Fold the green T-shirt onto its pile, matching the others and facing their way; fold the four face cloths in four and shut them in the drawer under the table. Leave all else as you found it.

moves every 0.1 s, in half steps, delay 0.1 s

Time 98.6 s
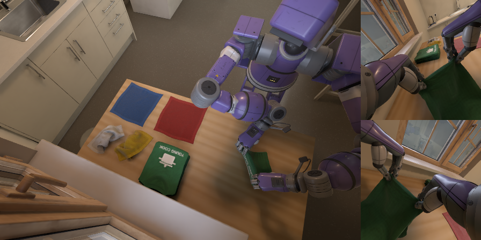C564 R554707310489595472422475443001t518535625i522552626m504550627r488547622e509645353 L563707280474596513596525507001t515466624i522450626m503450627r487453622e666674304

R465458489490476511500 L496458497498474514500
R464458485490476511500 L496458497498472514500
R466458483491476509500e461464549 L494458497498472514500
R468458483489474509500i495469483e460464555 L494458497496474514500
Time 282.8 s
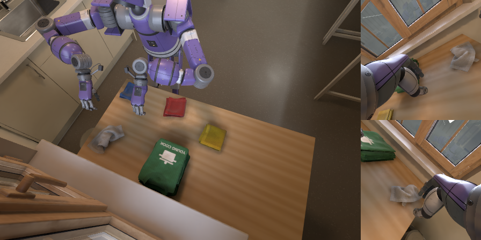C564 R372704378499600491491491401040t515519624i521574625m504574625r488575621e319651459 L434704368498600491521509597030t515476624i521431625m504431625r487430622e513678394

hold
hold
hold
hold
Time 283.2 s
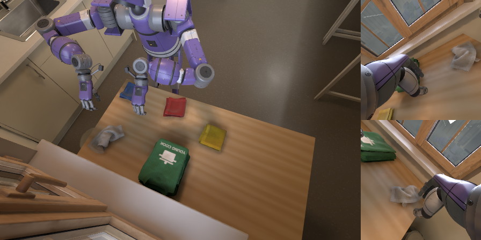C564 R372704379499600491491491401040t515519624i521574625m504574625r488575621e319651460 L434704369498600491521509597030t515476624i521431625m504431625r487430622e513678394

hold
R487510480502492500500t500503500i500497500m500496500r500497500 L470514500502498500500t500497500i500503500m500503500r500503500
R474520458504484501500t500504500i500495500m500495500r500496500 L440528498504496499500t501492499i500504499m500502500
R467524449504480501500t500504500m500495500r500496500 L424534498504494499500t500498500i500502500
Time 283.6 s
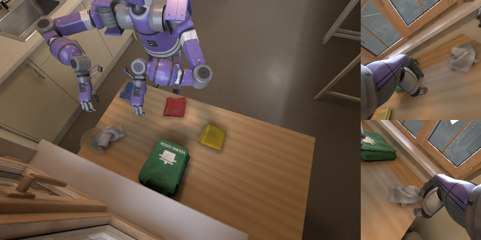C564 R369706375499600493497493400035t515522624i521572625m504571625r488572621e319651459 L428706368499600493520507598024t515473624i521433625m504433625r487432622e506680393

R467522449504480501500t500503500i500496500m500496500r500496500 L426532498504494499500t500494499i500504500m500501500
R470522451504480501500t500503500 L430532498504494499500t499502500i500500501
R471522450504480499500t500503500i500498500m500499500 L430532498504494501500i500499500e428508498
R469522449504480501500t501515497i500492498m500496499 L428532498504494501500e431504501
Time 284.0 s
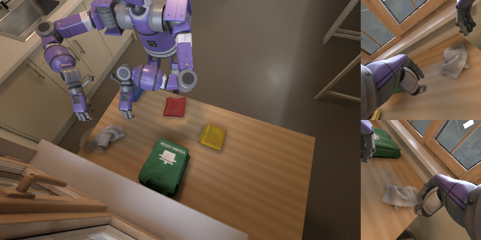C564 R362711364500600496512496401027t516525624i521568625m504568625r488568621e321652454 L412714368500600496515504599022t515471624i521434626m504434625r487433622e489683392

R467522449504480501500t500501500i500499500m500499500 L426532496504494501500
R468522451504482501500t500509498i500495499m500497499 L428532498504494501500
R470524453502480500500t499493502i500504501m500502501e520508460 L432532499504494501500
R478534457500478500500 L450534495502492500500
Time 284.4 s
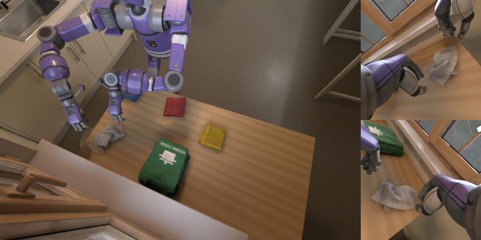C564 R356716353501600500527500404017t516533623i521563624m504565625r488568621e325654446 L396721367500600500510500599024t515473624i521433625m504434625r487433622e473684394

R483546461500476502500 L471536490500488500500
R489552464500476502500t500498500 L479536489500486502500
R489552464500476500500 L479536489500484502500
R487552464500476500500 L477536489500484500500e466494509
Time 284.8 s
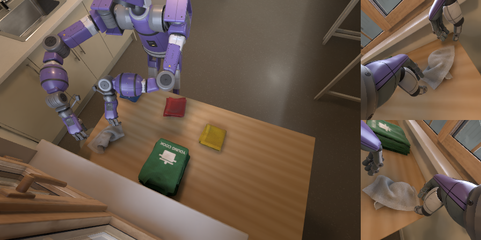C564 R353726345501600501543500410026t515527624i521567625m504567626r488568621e331662437 L390729365500600501500499600024t515473624i521433625m504434625r487433622e466687397

R487550466498476502500 L479534489498486500500e467484506
R493530479498484502500 L489520492498492500500e481488503
R497510494
hold
